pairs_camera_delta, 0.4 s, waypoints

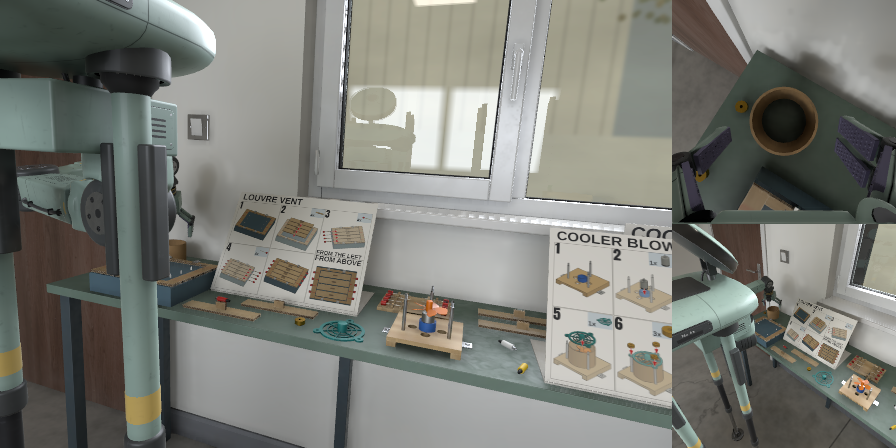R -547 31 1314, -13 85 51, 98 3 21, 120. Base. Camera 1114, 6 -99 -16

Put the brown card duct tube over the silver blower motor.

position x=-5 y=+40 z=+21 rotation rx=+0.1 ry=+0.0 rz=+0.0
